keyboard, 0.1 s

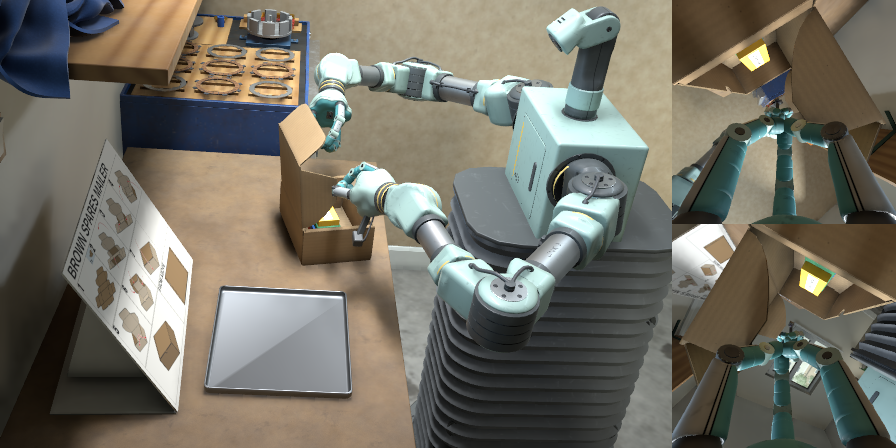R 42 766 1582, -3 31 -95, 100 4 -2, 0, tips 0 -9 143, 4 2 143, -7 1 143. L 82 767 1414, -45 31 84, -89 -4 -46, 0, tips 0 6 143, 5 -3 143, -6 -2 143. Base. Camera 1787, 4 52 85, 100 -8 0

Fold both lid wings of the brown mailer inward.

R> z22 thumb 0 -3 3 index 3 2 5 middle -4 2 5 L> thumb 0 6 4 index 7 -4 7 middle -8 -4 6
